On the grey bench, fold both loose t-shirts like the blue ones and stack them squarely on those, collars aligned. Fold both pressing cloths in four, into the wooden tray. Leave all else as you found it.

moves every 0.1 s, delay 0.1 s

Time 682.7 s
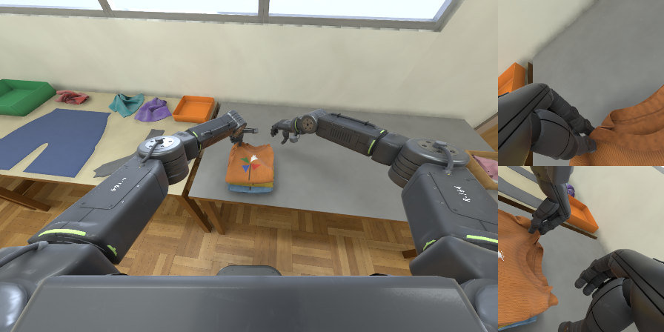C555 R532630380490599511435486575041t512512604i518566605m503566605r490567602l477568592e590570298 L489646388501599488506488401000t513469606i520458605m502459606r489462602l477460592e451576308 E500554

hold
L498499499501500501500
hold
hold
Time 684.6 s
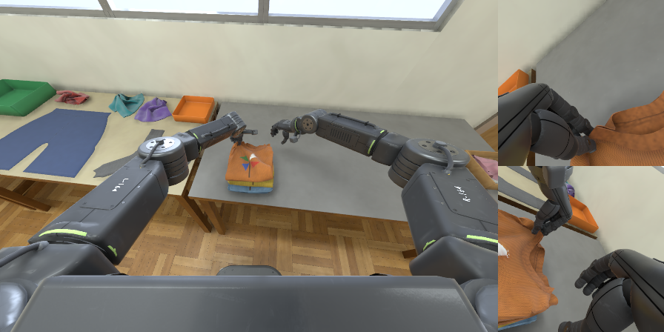C555 R532630380490599511435486575041t512512604i518566605m503566605r490567602l477568592e590570298 L489646390500600496502496400000t512468605i519456606m503457606r489458602l477457592e449577308 E500554

L500498501508504500500t501500499i499497499m501497500r500497500l500496500
L500499501509504499500t501505499i499491498m501492500r500493500l500495500e491500500
L500499501509504499500t500502499i500498499m500498500r500497500
L500498501509504499500t500507500i500494500m500494500r500492500l500492500
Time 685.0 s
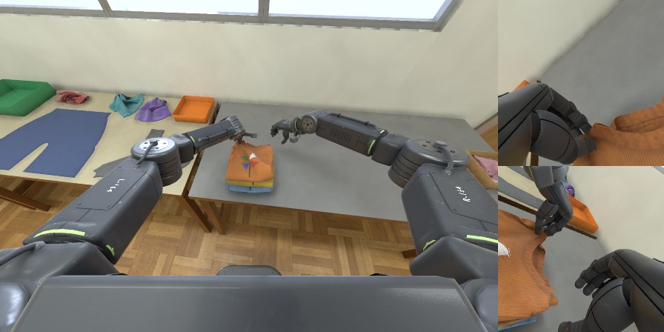C555 R532630380490599511435486575041t512512604i518566605m503566605r490567602l477568592e590570298 L489646391500600505498505400007t513470604i517450604m504450605r489452602l477451592e445577308 E500554

L499498501508503500500t500504500i500497501m500497500r500496500l500494500
L500498502506503500500t500508500i500492501m500492500r500491500l500491500
L500498504504502500500t500503500i500497500m500497500r500497500l500497500
L500498506503502499500t500507500i500493500m500493500r500493500l500493500
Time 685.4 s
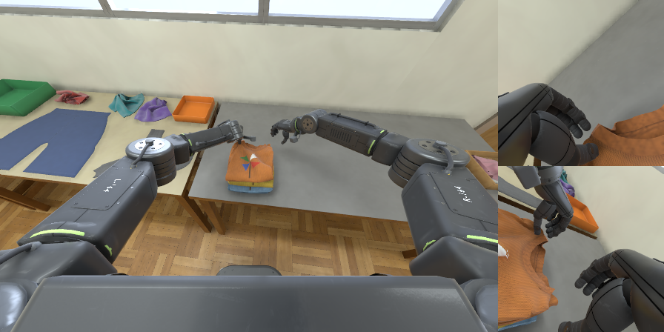C555 R532630380490599511435486575041t512512604i518566605m503566605r490567602l477568592e590570298 L490645392501599514494514401020t513477604i518444605m504444605r489444602l477442592e444577308 E500554

L500497507t500502500i500498500m500498500r500498500l500498500
L500496507503502500500t500506500i500494500m500494500r500494500l500494500
L499495507503503500500t500502500i500498500m500498500r500498500l500498500
L498492506503504500500t500505500i500496500m500496500r500496500l500496500
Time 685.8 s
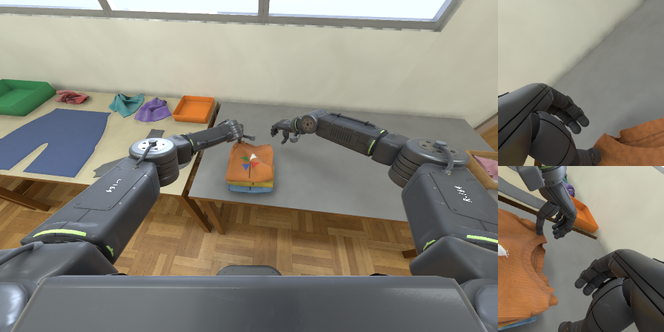C555 R532630380490599511435486575041t512512604i518566605m503566605r490567602l477568592e590570298 L490645395501599516492516402028t513481604i518440605m504440605r489440602l477438592e445577308 E500554

L498489505503505499500t500502500i500498500
L498485503503506499500t500503500i500497500m500497500r500497500l500497500
L497483502502506500500t500502500m500498500l500498500
L497483501502506500500t500502500i500498500m500498500r500498500l500498500
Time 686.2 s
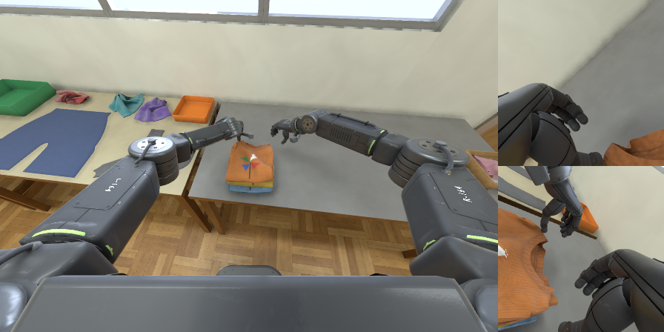C555 R532630380490599511435486575041t512512604i518566605m503566605r490567602l477568592e590570298 L489642397503598519487519403036t513485604i518436605m504436605r489436602l477434592e444576308 E500554

L497485500501505500500t500502500
L498490499
hold
hold
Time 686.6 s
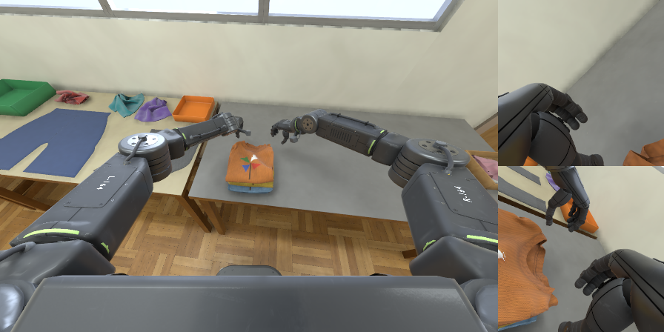C555 R532630380490599511435486575041t512512604i518566605m503566605r490567602l477568592e591570298 L489637398504598520481521404040t512487604i518435605m504435605r489434602l477433592e441574309 E500554

hold
R498499496500499499500t501499500i500501500m500501500r500501500l500501500 L495495496501502500500i500499500m500499500r500499500l500499500
R495499493499498499500t501498500i500502500m500502500l500502500 L490492494501505500500t500502500i500498500m500498500r500498500l500498500
R493500490499498498500r500501500 L484488491500507500500
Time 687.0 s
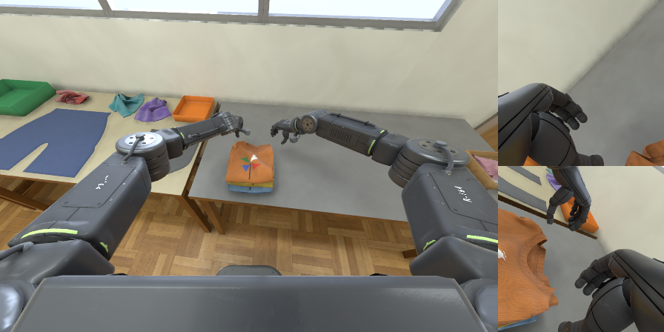C555 R532630380491599510435486575042t512512604i518567605m503567605r490567602l476569592e590570298 L488636398504598521480521404040t512487604i518434605m504434605r489434602l476432592e440574309 E500554

R491500489499497498500t500498500i500502500r500502500l500502500 L480486489500509499500t500502500i500498500m500498500r500498500l500498500e469487499
R490500487498496498500m500501500 L477483487500510499500
R490501486498496498500t500498500i500502500m500502500r500502500l501502500e498497502 L476482485500511500500t500502500i500498500m500498500r500498500l500498500
R489501485498495498500e498497502 L474482482499512500500
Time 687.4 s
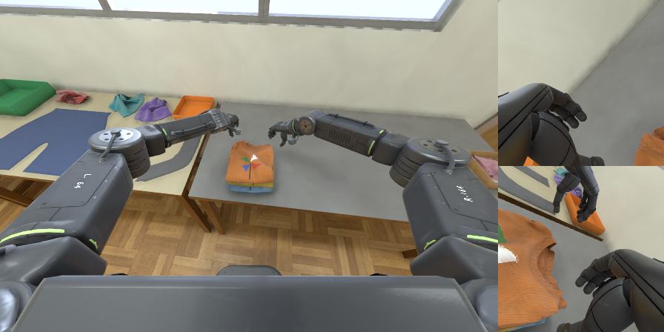C555 R530631377492599508432489572046t513510604i518569605m503569605r490569602l476571592e591569298 L482632395506598521471522407045t512489604i518432605m503432605r489432602l476430592e430570308 E500554

R489502484498495498500t500498500i500502500m500502500r500502500l500502500e498497502 L474483480499514500500t500503500i500498500m500498500r500498500l501498500
R488503483498495498500l500501500 L473484478499514500500i500498500m500498500r500498500
R487504482497495498500t500498500i500502500m500502500r500502500l500501500 L473485476500514500500i500498500m500498500l500498500
R487504481498495498500 L473486474500513499500t500502500i500498500m500498500r501498500
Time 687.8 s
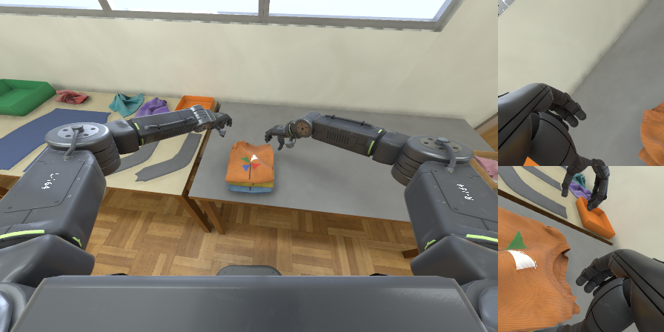C555 R526632371495600505427492568050t513508604i518571605m503571605r489571602l477573592e591568298 L473626389509598519455521413050t512492604i518430605m503429605r489429602l477427592e414563304 E500554

R487505481498495498500t500498500m500502500r500502500l500501500 L473488472499511500500t500502500i500498500m500498500r501498500l500498500
R487505480498495498500i500501500r500501500 L474489469499510500500r500498500
R487507479498496498500i500501500r500501500l500501500 L475490467499509500500t500502500i500498500m500498500r500498500
R487508479498496498500 L475491466499509500500
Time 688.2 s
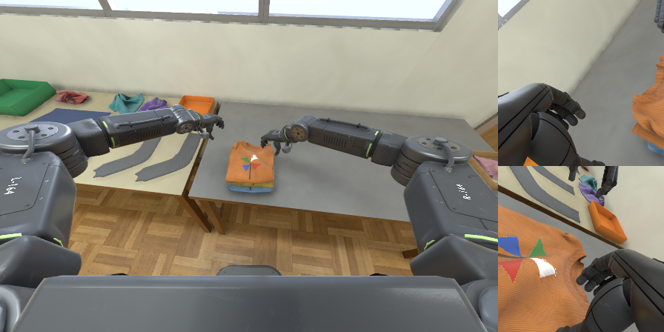C555 R521634365497600503423496564053t513506604i518572605m503573605r489573602l477575592e591568298 L464622380511598518445521419054t512494604i518428605m503427605r490427602l477426592e402558298 E500554

R487510479498497498500t500499500i500501500m500501500r500501500l500501500 L476491465499509499500t500502500i500498500m500498500r500498500l500498499
R489511482498497498500r500501500 L477492464500509500500
R492512485498497498500 L478493463500509500500t500502500l500497499
R495513489 L480494463499509500500i500499500m500499500r500499500e476491475
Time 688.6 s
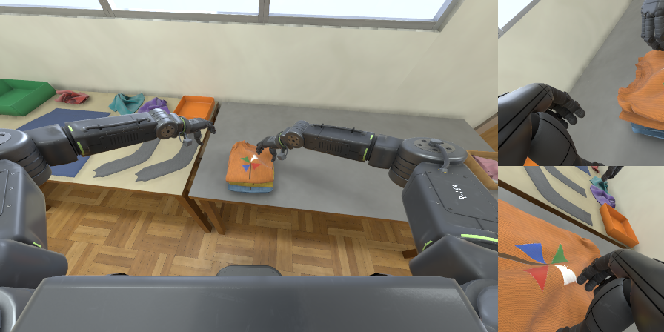C555 R518637360499600501422499562055t513506605i518573605m503573605r489574602l477575592e590569299 L457620370513598517439521424057t512495604i518426605m503426605r490425602l478427592e394556292 E500554

R498515493 L482494463499509500500i500499500m500499500r500499500l499496499
R499517496500499500500 L483495464499508500500i500499500m500499500r500499500
R500518497t500499500i500501500m500501500r500501500l500501500 L485496465499507500500t500501500i500499500m500499500r500499500
R500515497 L487497468500506500500i500499500m500499500r500499500
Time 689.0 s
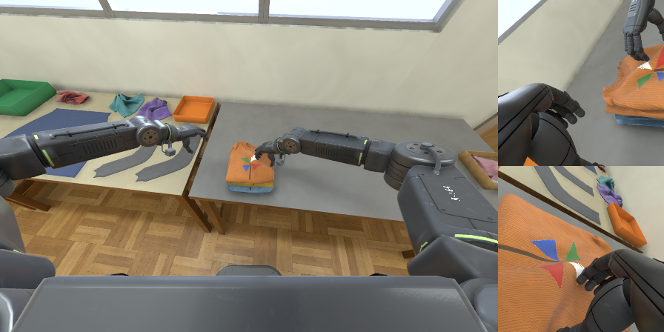C555 R517643358500600500420500560055t513506605i518573605m503573605r489574602l477575592e589572299 L450618359514598515432521430059t512496604i518425605m503425605r490424602l477423591e385554283 E500554

R501511496t500498500i500502500m500502500r500502500l500502499 L489498470500506500500t500501500i500499500m500499500r500499500l500499500
R501508495t500498500 L491499474499505500500m500499500
R502505495 L493499477499505500500
L496500484
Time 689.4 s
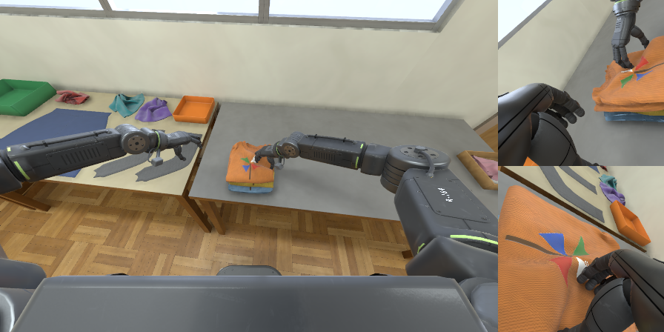C555 R517647357500600500420500560059t512504605i518575605m503575605r489576602l477577591e588574298 L446618349515598514427521435061t512497604i518424605m503424605r490423602l477423591e379554273 E500554

hold
hold
L501499499
hold
hold
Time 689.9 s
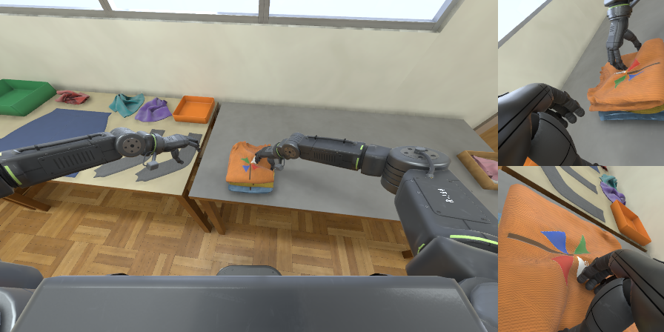C555 R517647356500600500420500560059t512504605i518575605m503575605r489576602l477577591e588575298 L445618347516598514426521436061t512497604i518424605m503424605r490423602l477423591e378554271 E500554

hold
hold
L502499500
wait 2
L502499499
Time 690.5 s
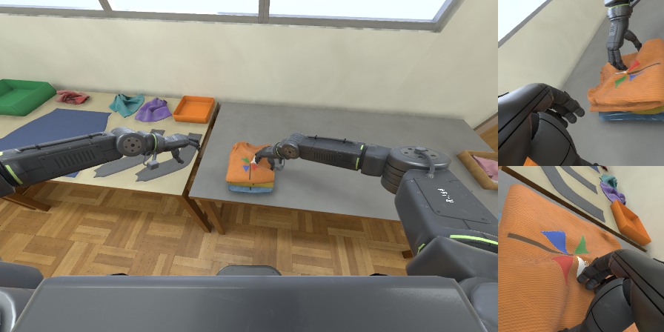C555 R517647356500600500420500560059t512504605i518575605m503575605r489576602l477577591e588574298 L446618347516598514426521436061t512497604i518424605m503424605r490423602l477423591e379554272 E500554

hold
hold
hold
R501496497t500499500i500501500m500501500r500501500
R501492495t500498500l500501500
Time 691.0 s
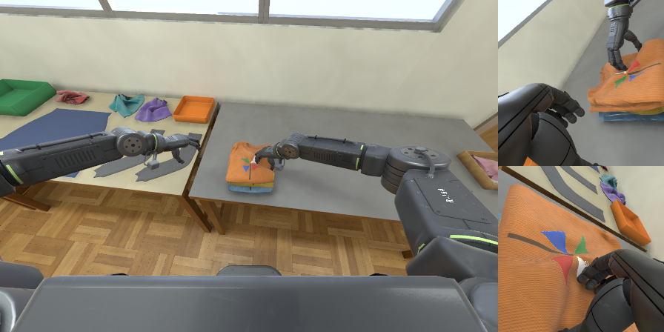C555 R517647356500600500420500560059t512504605i518575605m503575605r489576602l477577591e588574298 L446618347516598514426521436061t512497604i518424605m503424605r490423602l477423591e379554272 E500554

R502487494i500501500r500501500
R503483494501500501500
R504479494502500502500e511489498
R505477495502500503500
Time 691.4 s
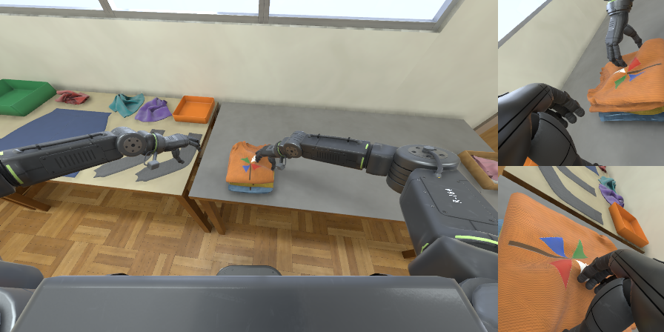C555 R518643355499600501420499560062t512502605i518576605m503576605r489577602l476578590e590573297 L446618347516598514426521436061t512497604i518424605m503424605r490423602l477423591e379554272 E500554

R507475495502500503500
R509475495502500503500
R511478495502500504500
R512481496503499504500
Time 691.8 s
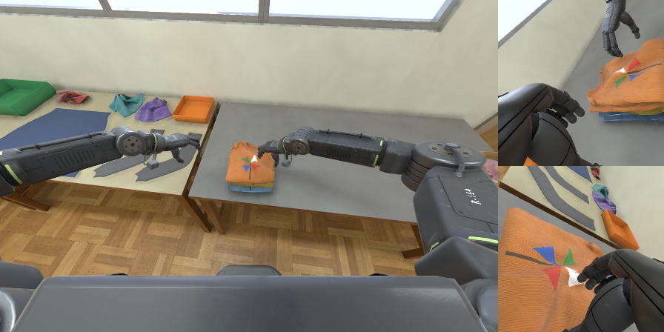C555 R520634354495600504420494560062t512502605i518576605m503576605r489577602l476578591e597568295 L446618347516598514426521436061t512497604i518424605m503424605r490423602l477423591e379554272 E500554

R515484496502499504500
R517485495502499504500
R519485495502499504500
R522486495503500504500
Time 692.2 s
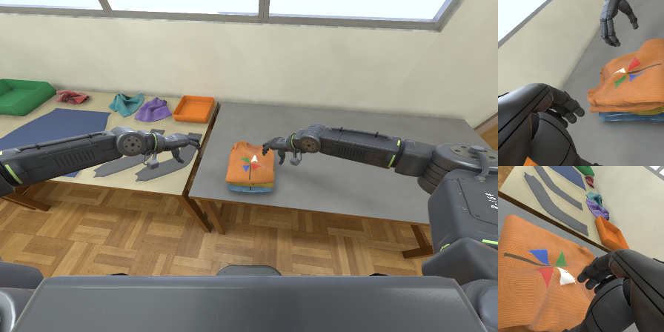C555 R525629353491599506420489559062t512502605i518576605m503576605r489577602l477578591e603566290 L446618347516598514426521436061t512497604i518424605m503424605r490423602l477423591e378554272 E500554

R524486495503500504500
R527487494503499503500
R528488494502499503500
R530490494502499503500
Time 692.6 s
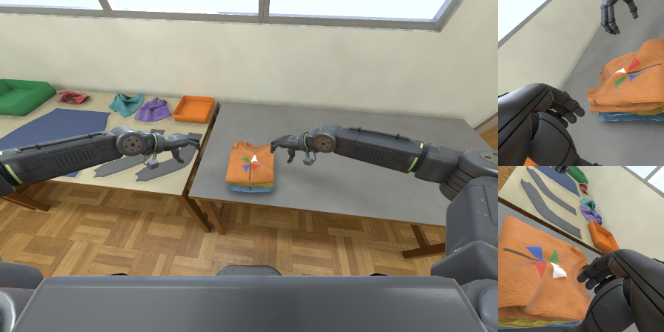C555 R532625352487599510420484558062t512502605i518576605m503576605r489577602l477578591e608564286 L446618347516598514426521436061t512497604i518424605m503424605r490423602l477423591e378554272 E500554

R531491494502499504500
R533492494502499504500e517497478
R533493494502500504500e516496478
R533494495502500503500
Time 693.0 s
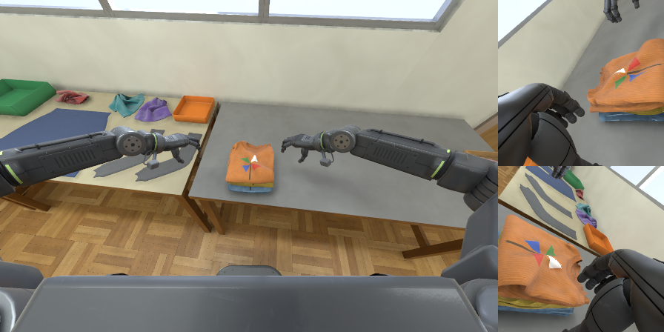C555 R543622350483598512420479557062t512502605i518576605m503576605r489577602l477578591e614563278 L446618347516598514426521436061t512497604i518424605m503424605r490423602l477423591e378554272 E500554

R532495495502500503500
R532497495502499503500
R530497495
R528498495502499502500
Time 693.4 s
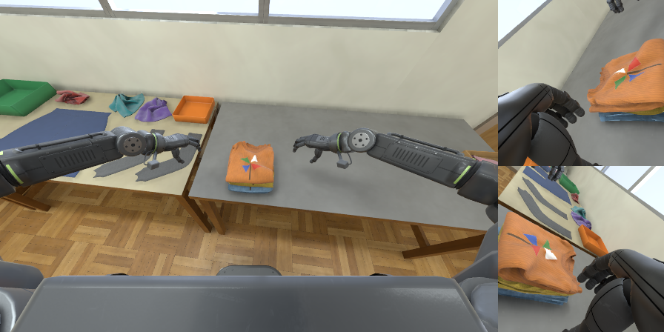C555 R554621348479597514421475556062t512502605i518576605m503576605r489577602l477578591e619563270 L446618347516598514426521436061t512497604i518424605m503424605r490423602l477423591e378554272 E500554

R524499496
R521499497501500502500
R514499498501500501500
hold
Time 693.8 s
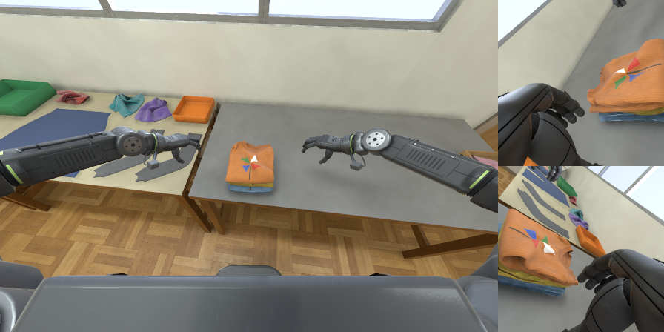C555 R561621348478596515421473555062t512502605i518576605m503576605r489577602l477578591e621563266 L446618347516598514426521436061t512497604i518424605m503424605r490423602l477423591e378554272 E500554

hold
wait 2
R496500500500499500500t500501500
R491501501499499499500t501500500r500499500l500499500
R486502503499498498500t500505500i500497500m500498500
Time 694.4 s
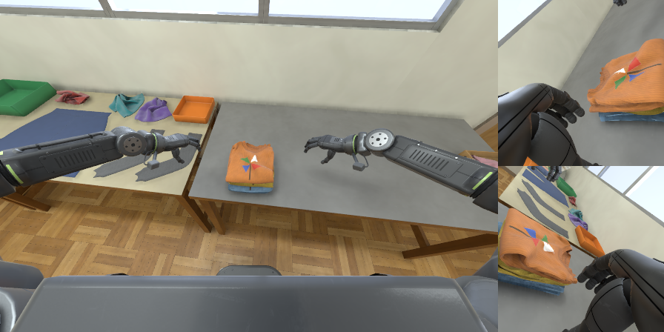C555 R562621348477596516421472555062t512502605i518576605m503576605r489577602l477578591e621564265 L446618347516598514426521436061t512497604i518424605m503424605r490423602l477423591e378554272 E500554

R483502504499497498500t500502500i500498500r500498500l500499500
R481503505499496498500t500505500i500497500r500499500
R480504505499496497500t500501500i500499500m500499500r500498500l500498501
R478505505499496497500e488501521
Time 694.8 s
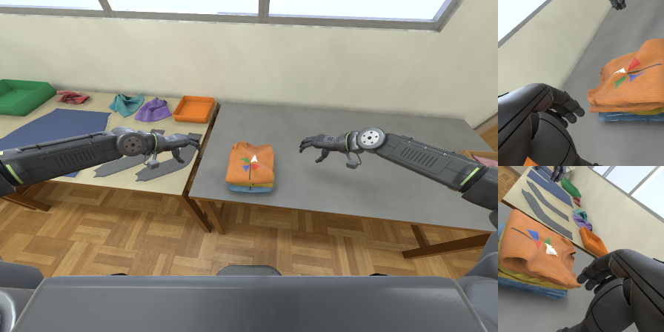C555 R556622349479597514419475552056t513506605i518574605m503574605r489575602l477577591e618565271 L446618347516598514426521436061t512497604i518424605m503424605r490423602l477423591e378554272 E500554

R476505505498495496500i500499500m500498500r500498500l500498501
R474506506498495496500t500504500i500497500m500499500
R473507506498495496500t500502500i500498500m500498500r500498500l500498500
R472509505498495496500t500504500i500498500
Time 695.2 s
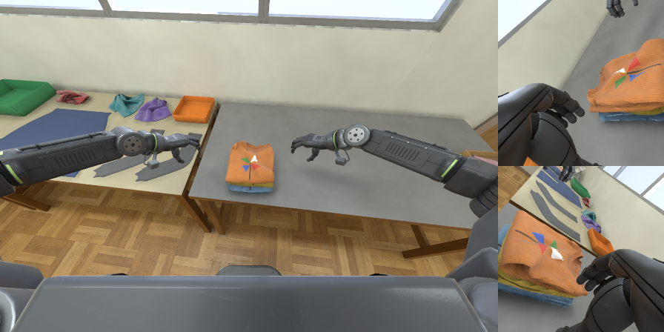C555 R549624351482598511415479549054t513506605i518572605m503573605r489573602l477575592e615565276 L446618347516598514426521436061t512497604i518424605m503424605r490423602l477423591e378554272 E500554

R473510504499494496500t500510499i500495500m500496500r500497500l500498500
R472511504499494496500t500501500i500499500m501500500
R472511504498494496500t500505500i500496500m500497500r500497500l500498500
R472512504498494496500t500496500i499500500m500498500
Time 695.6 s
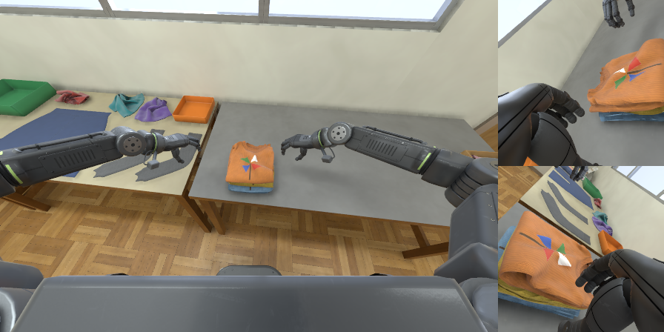C555 R539628353486599507411485543044t513513604i518569605m503571605r489570602l477573592e607567285 L446618347516598514426521436061t512497604i518424605m503424605r490423602l477423591e378554272 E500554

R472512503498494496500t500499500i500499500r500498500l500498500
R473512503498494496500t500498500m500498500e476505520
R473513502499494496500m500498500r500499500l500499500e475502521
R473513502499493495500l500499500e473504520
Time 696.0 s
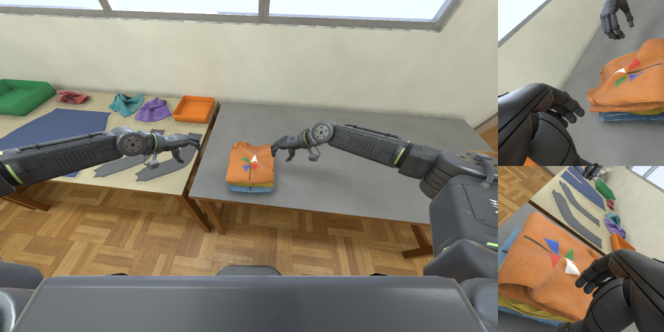C555 R530632355491600503408490537044t513511604i518568605m503568605r489568602l477570592e600569292 L446618347516598514426521436061t512497604i518424605m503424605r490423602l477423591e378554272 E500554

R472514501499492495500m501500500r500499500e471505520
R473515500499492495500i500499500m500499500
R476515499499492495500t500501500l500499500
R482515498499493496500
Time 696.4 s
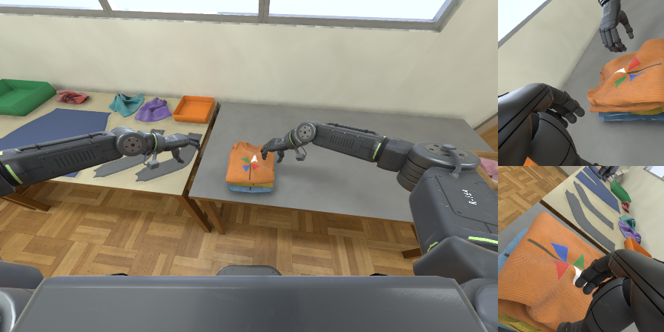C555 R523636355495600501405495530043t513511604i518567605m504567605r489568602l477569592e593570297 L446618347516598514426521436061t512497604i518424605m503424605r490423602l477423591e378554272 E500554

R488515497499494497500
R494516496500495498500
R498516496500496499500
R500516496500497499500
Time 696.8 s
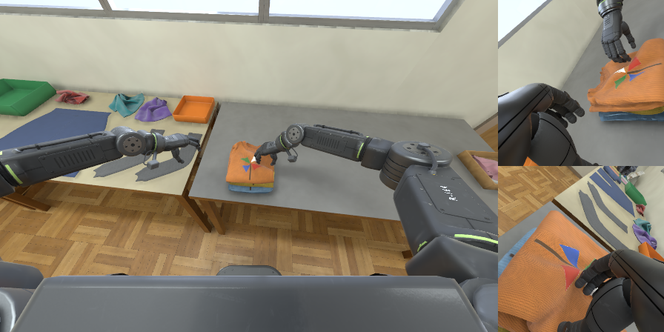C555 R518642355500600500402500522042t513512604i518567605m503567605r489567602l477569592e587574299 L446618347516598514426521436061t512497604i518424605m503424605r490423602l477423591e379554272 E500554

R501514496500498500500
R501509495
R501505492501499500500
R501502490
